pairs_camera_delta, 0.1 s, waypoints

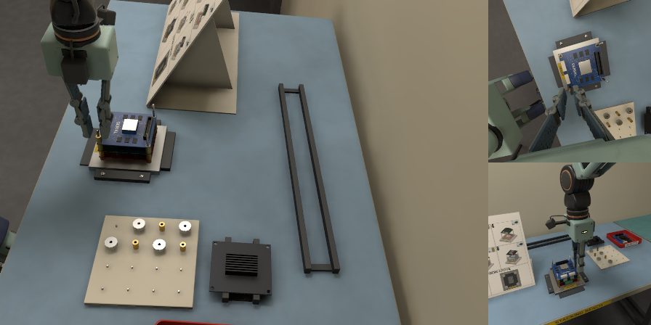R -257 -64 816, -9 68 73, 100 7 6, 18. Base. Camera 675, 9 -68 -73

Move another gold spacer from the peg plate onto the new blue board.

position x=+4 y=-2 z=-9 rotation rx=-0.1 ry=-0.7 rz=+0.6 | base forward=+0 left=+0 turn_left=+0.0
